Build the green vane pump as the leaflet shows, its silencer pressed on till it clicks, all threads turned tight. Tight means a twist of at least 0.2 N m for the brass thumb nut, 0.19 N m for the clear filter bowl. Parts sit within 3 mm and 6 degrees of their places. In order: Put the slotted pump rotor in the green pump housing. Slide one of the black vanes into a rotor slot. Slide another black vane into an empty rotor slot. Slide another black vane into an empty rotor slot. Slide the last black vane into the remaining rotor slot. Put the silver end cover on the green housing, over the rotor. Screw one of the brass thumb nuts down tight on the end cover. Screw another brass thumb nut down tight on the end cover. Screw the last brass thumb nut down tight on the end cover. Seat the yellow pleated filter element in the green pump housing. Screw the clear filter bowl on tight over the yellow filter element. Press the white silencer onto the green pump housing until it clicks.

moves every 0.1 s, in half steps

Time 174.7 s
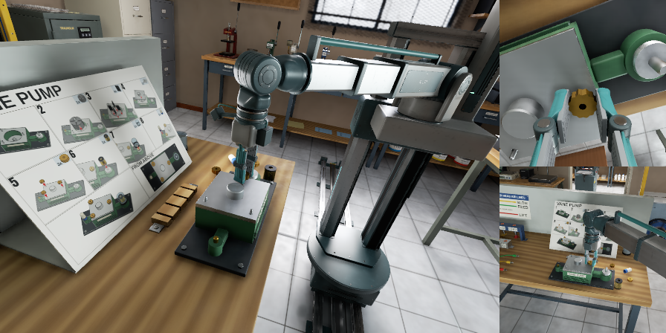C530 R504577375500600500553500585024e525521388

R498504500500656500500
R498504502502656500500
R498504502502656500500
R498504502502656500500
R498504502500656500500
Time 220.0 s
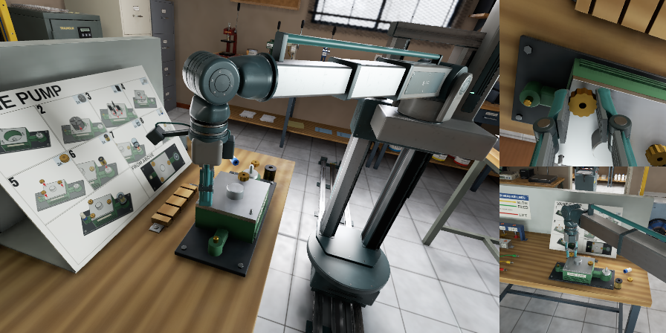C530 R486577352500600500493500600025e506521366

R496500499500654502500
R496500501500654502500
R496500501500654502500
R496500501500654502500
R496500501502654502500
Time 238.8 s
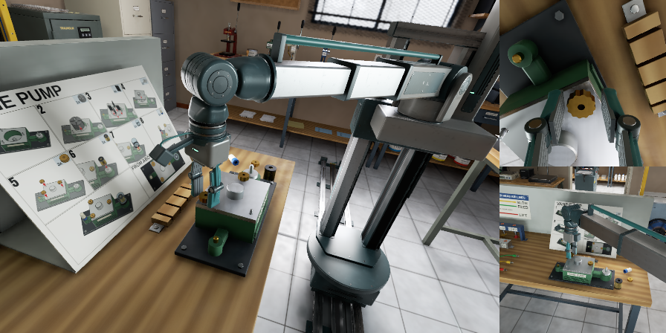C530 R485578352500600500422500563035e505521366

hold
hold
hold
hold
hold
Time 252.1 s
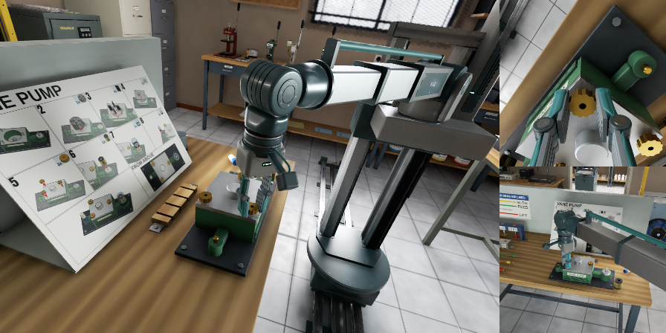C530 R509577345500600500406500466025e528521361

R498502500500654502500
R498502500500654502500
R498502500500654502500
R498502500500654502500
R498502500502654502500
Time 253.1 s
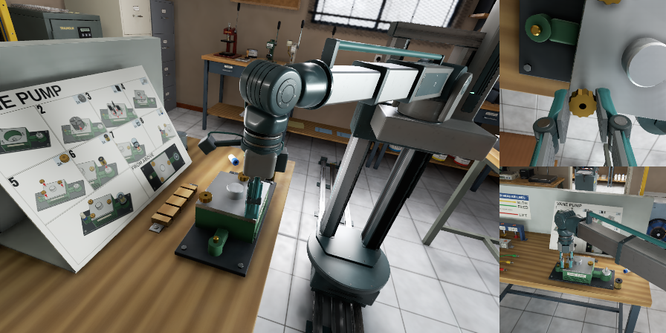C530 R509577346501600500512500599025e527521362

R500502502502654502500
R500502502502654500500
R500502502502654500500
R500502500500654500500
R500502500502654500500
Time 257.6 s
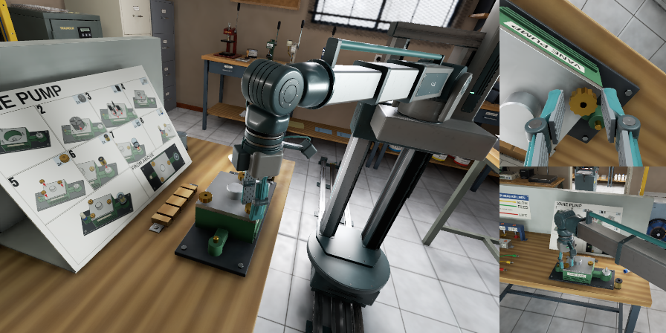C530 R509576346499600500536501407036e528520362

R500500500500492500464
hold
hold
hold
hold
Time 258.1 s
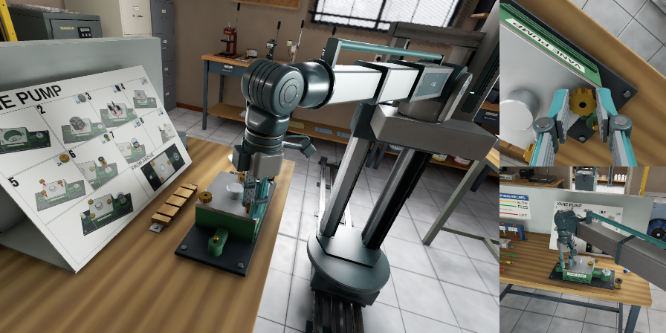C530 R509576346499600500540501408025e528520362

hold
hold
hold
R500500500500544500500
R500500500500590500500
R500500500500628500500
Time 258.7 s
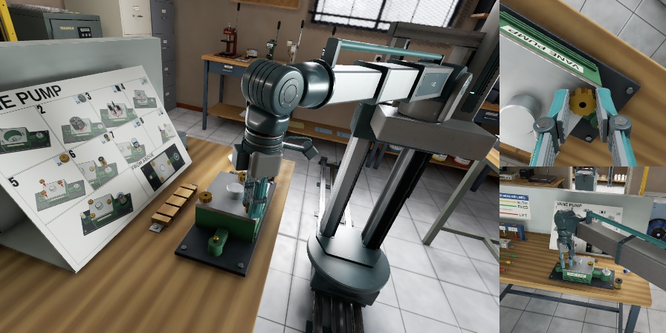C530 R509576346500600500524500403025e528520362

R500500500500646500500
R500500500500650500500
R500500500500652500500
R500500500500654500500
R500500500500654500500
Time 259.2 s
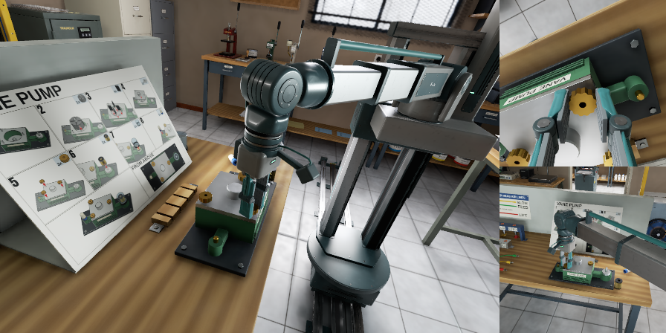C530 R509576346500600500441500419025e528520362

R500500500500654500500
R500500500500654502500
R500500500500654502500
R500502500500654500500
R500502500500652500500
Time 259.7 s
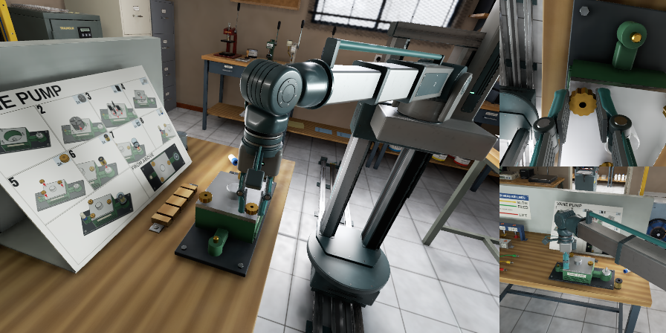C530 R509577346500600500400500508025e528520362

R500502500502652500500
R500502500502652500500
R500502500502654500500
R500502500502654502500
R500502500502654502500
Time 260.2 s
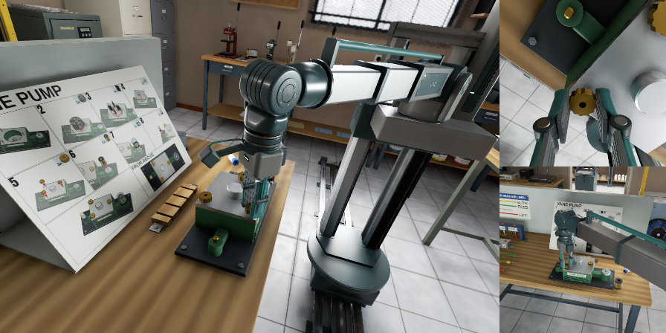C530 R509577346501600500454500589025e528520362

R500502500502654500500
R500502500500654500500
R500502500500654500500
R500502500500654500500
R500502500500654500500
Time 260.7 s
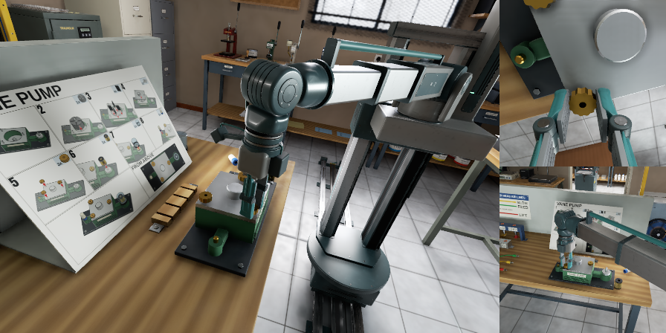C530 R509577346500600500551500586025e528520362

R500502500500652500500
R500502500500652500500
R500502500500652500500
R500502500500654500500
R500502500502648500500
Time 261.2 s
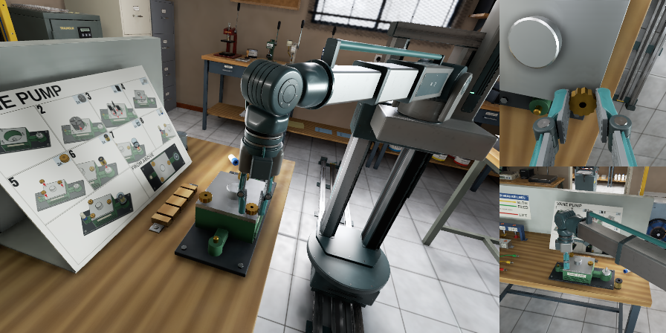C530 R509577346500600500600500492025e528521362

R500502500502616500500
R500502500500578500511
R500502500500542500500
hold
R500500500
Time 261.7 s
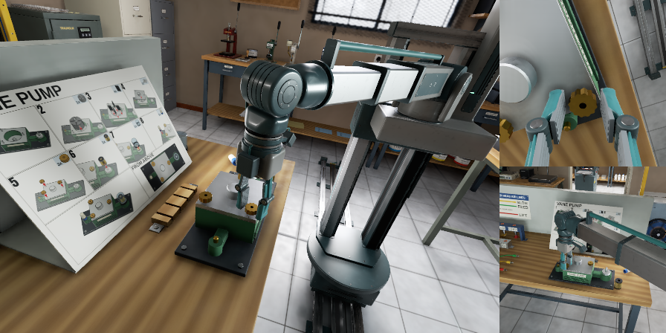C530 R509577346500600500582500442034e528521362

R500498500500494500500
R500498500500454500500
R500500500500408500500
R500500500500372500500
R500500500500352500500
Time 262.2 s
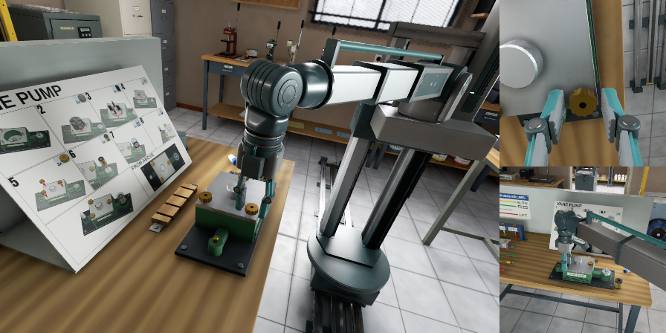C530 R509577346500600500596500473036e528521362

R500500500500346500500
R500500500500344500500
R500500500500344500500
R500500500500344500500
R500500500500342500500
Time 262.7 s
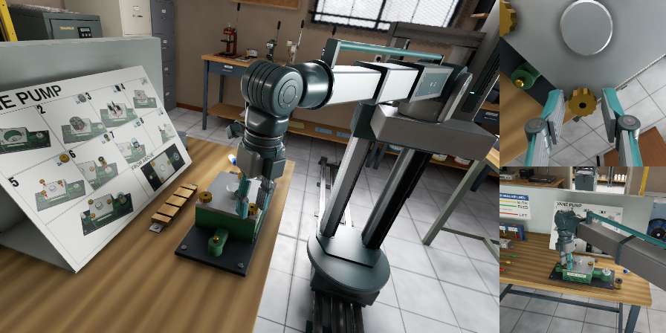C530 R509577346500600500573500568036e528521362

R500500500500342498500
R500500500500342498500
R500500500500344498500
R500500500500344500500
R500500500500344500500
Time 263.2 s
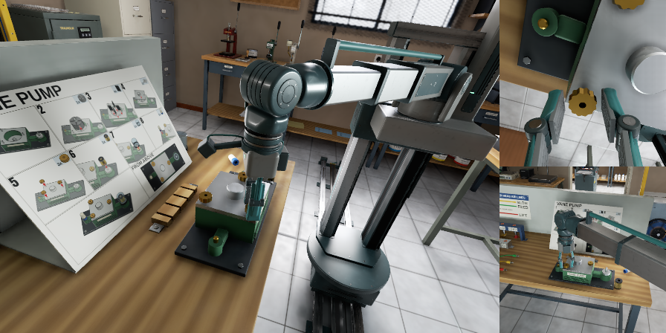C530 R509577346500600500489500599036e528521362

R500500500500342500500
R500500500500342500500
R500500500500342500500
R500500500500344500500
R500500500500344500500
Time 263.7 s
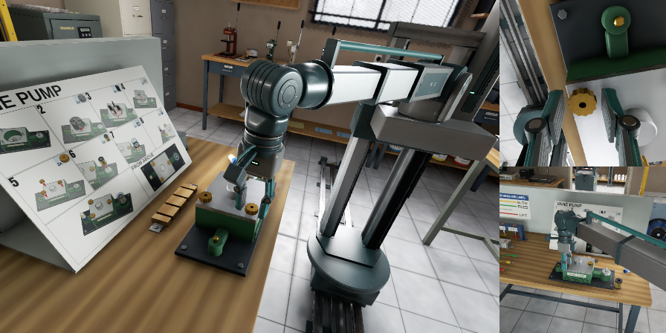C530 R509577346500600500405500531036e528521362

R500500500500344498500
R500500500500342498500
R500500500500342498500
R500500500500342500500
R500500500500344500500
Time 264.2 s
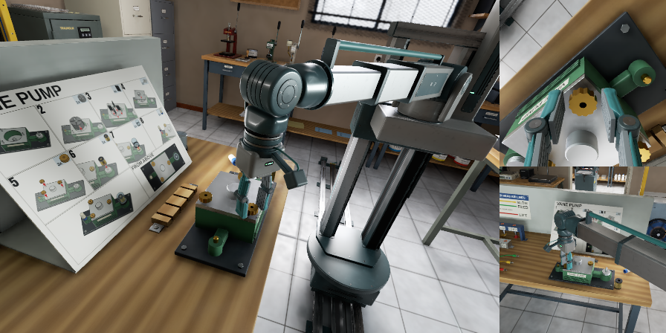C530 R509577346500600500419501442036e528521362

R500500500500344500500
R500500500500344500500
R500500500500342500500
R500500500500350500500
R500500500500388500500
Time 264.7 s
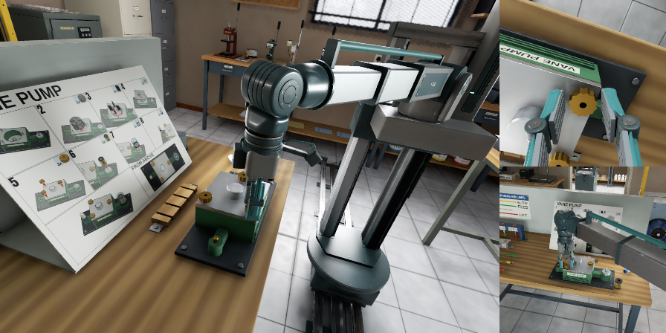C530 R509577346500600500519501402036e528521362

hold
hold
R500500500500490500464
hold
hold
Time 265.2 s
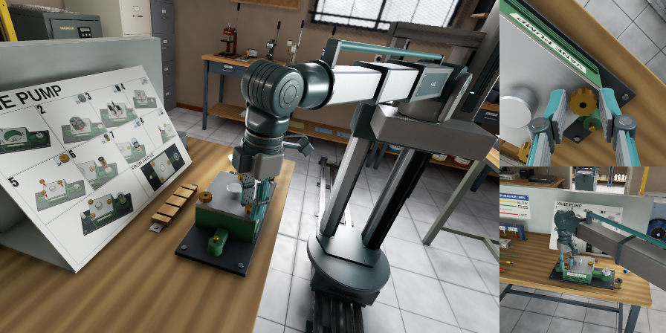C530 R509577346499600500546501411027e528521362

hold
hold
hold
hold
hold
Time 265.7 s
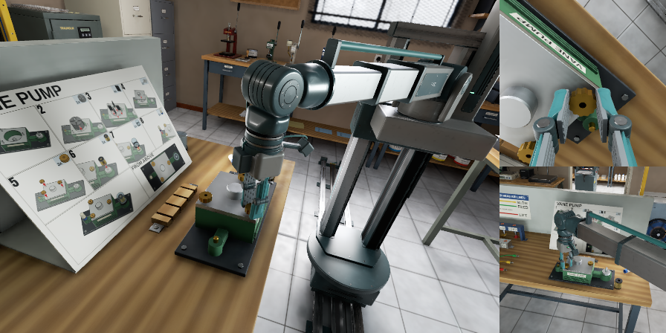C530 R509577345499600500547501411025e528521362

R500500500500546500500
R500500500500592500500
R500500500500632500500
R500500500500648500500
R500500500500654500500
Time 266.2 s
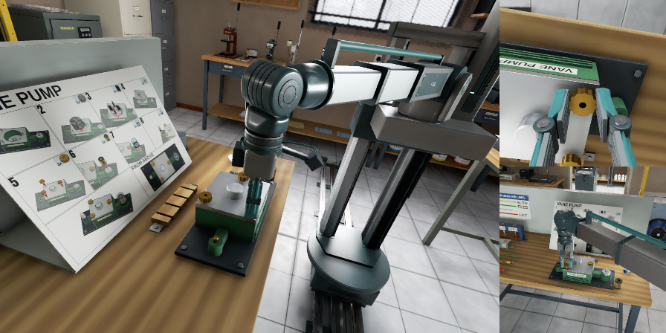C530 R509577345500600501483501401025e528521361

R500500500500654500500
R500500500500656500500
R500500500500656502500
R500500500500656502500
R500500500500656502500
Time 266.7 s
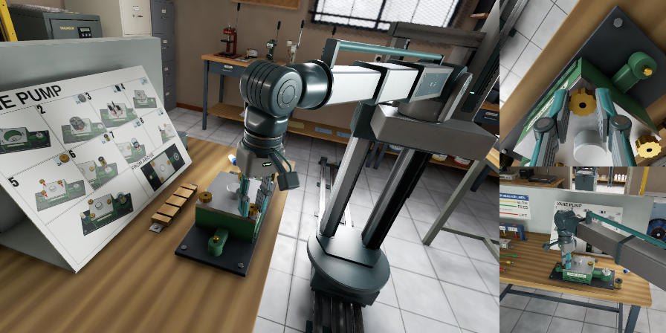C530 R509577346500600500407500463025e528521362

R500500500500654502500
R500500500500656502500
R500500500500656502500
R500500500500656502500
R500500500500656500500
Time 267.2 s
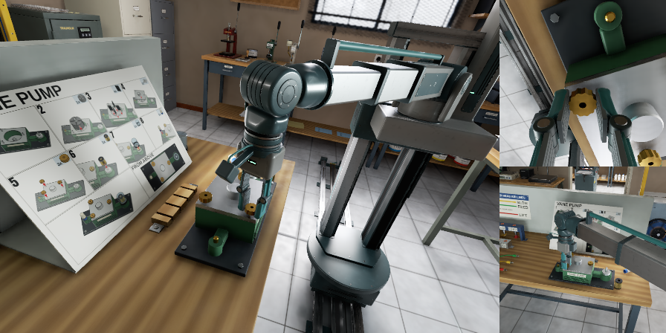C530 R509577346500600500421500561025e528521362

R500502500502654500500
R500502500502654500500
R500502500502656500500
R500502500502656500500
R500502500502656500500
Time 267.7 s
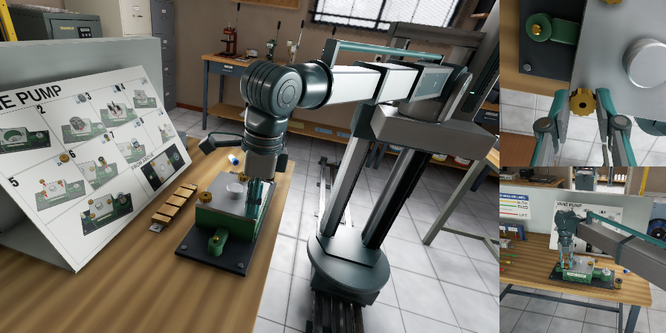C530 R509577346500600500511500599025e528521362

R500502500500656500500
R500502500500656500500
R500502500500656500500
R500502500502654500500
R500502500502654500500
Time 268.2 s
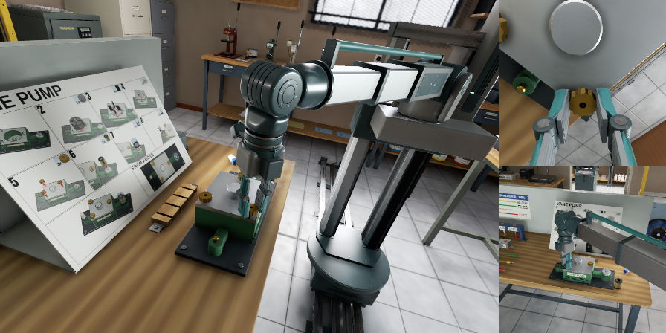C530 R509577346500600500591500542025e528521362

R500502500502656500500
R500502500500656500500
R500502500500650500500
R500502500500618500500
R500502500500580500511
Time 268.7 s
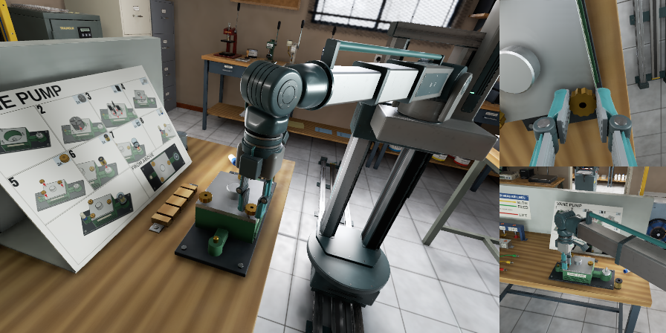C530 R509577346500600500587500451025e528521362

hold
hold
hold
R500498500500494500500
R500498500500456500500
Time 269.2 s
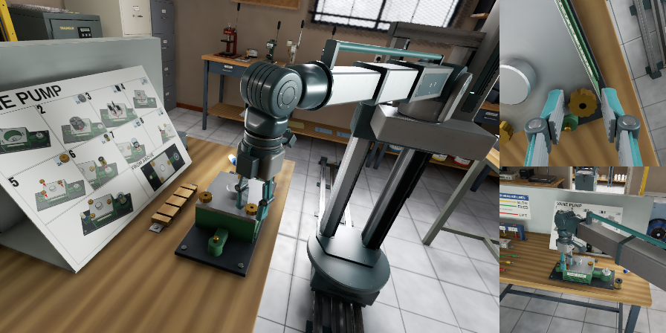C530 R509577346500600500581500441036e528521362

R500500500500410500500
R500500500500372500500
R500500500500352500500
R500500500500346500500
R500500500500344500500
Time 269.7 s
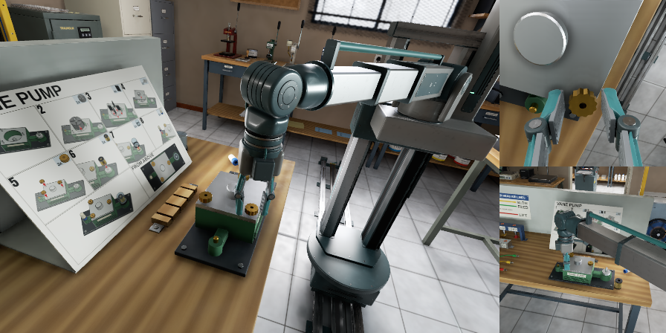C530 R509577346500600500599500512036e528521362

R500500500500344500500
R500500500500344500500
R500500500500344500500
R500500500500342498500
R500500500500342498500
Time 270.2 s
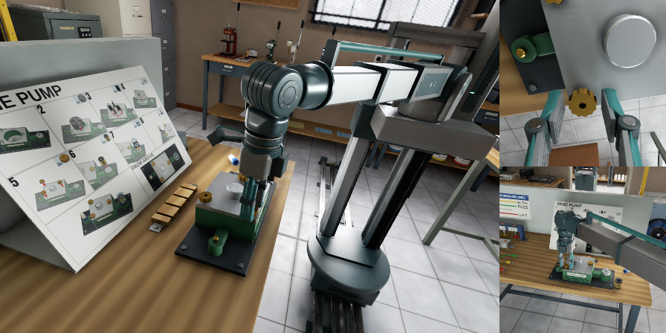C530 R509577346500600500531500595036e528521362

R500500500500342498500
R500500500500344500500
R500500500500344500500
R500500500500344500500
R500500500500344500500
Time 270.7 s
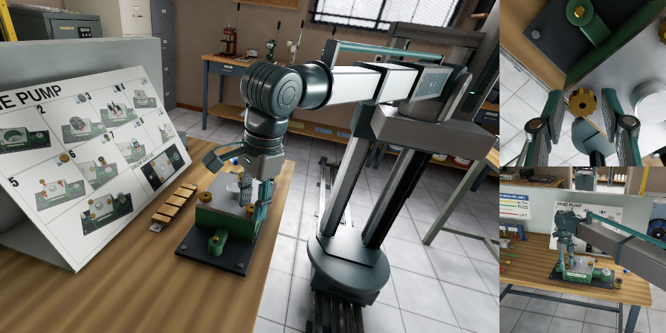C530 R509577346500600500442500581036e528521362

R500500500500344498500
R500500500500342498500
R500500500500342498500
R500500500500342500500
R500500500500344500500
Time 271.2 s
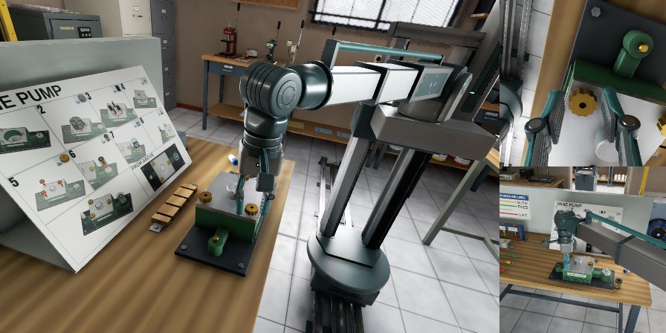C530 R509577346500600500402500481036e528521362

R500500500500344500500
R500500500500344500500
R500500500500344500500
R500500500500344500500
R500500500500342498500
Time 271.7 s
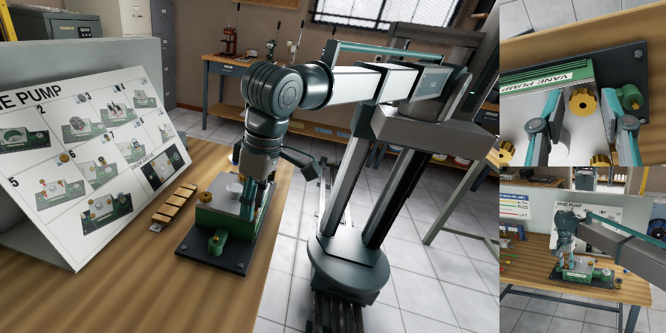C530 R509577346500600500466500406036e528521362

R500500500500342498500
R500500500500350498500
R500500500500390500500
R500500500500434500500
hold
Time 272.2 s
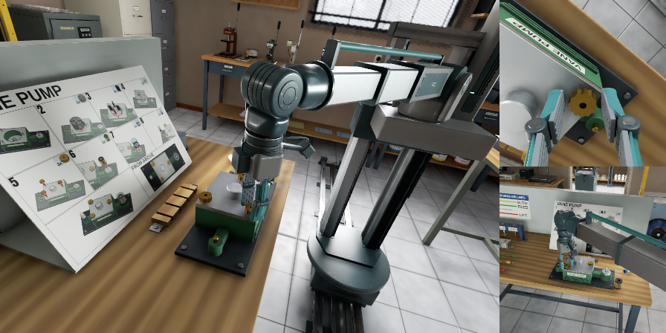C530 R509577346500600501541501409036e528521362

R500500500500490500464
hold
hold
hold
hold
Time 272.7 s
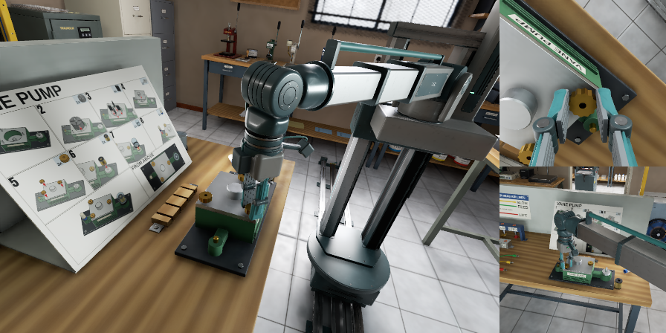C530 R509577346500600501545501411025e528521361

hold
hold
hold
R500500500500546500500
R500500500500592500500
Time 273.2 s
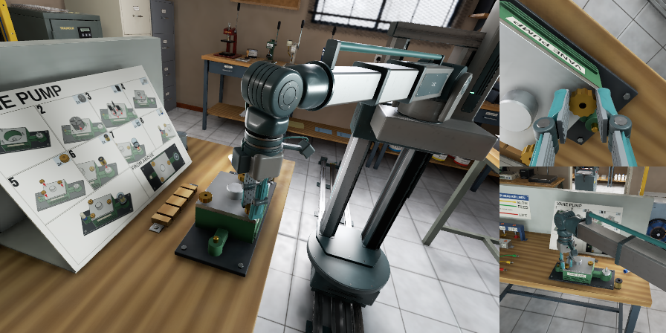C530 R509577346500600501537501407025e528521361

R500500500500632500500
R500500500500648500500
R500500500500652500500
R500500500500654502500
R500500500500654502500
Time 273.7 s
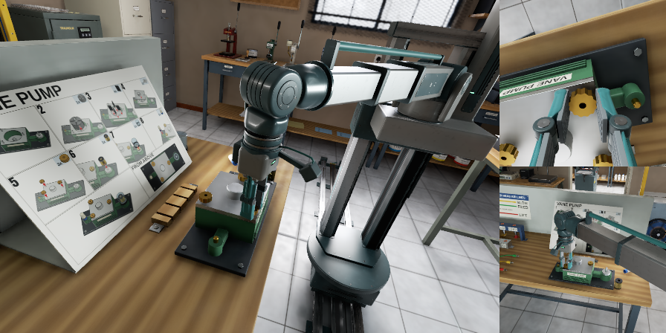C530 R509577345500600500444501417025e528521362

R500500500500654502500
R500500500500654502500
R500500500500656500500
R500500500500656500500
R500500500500656502500
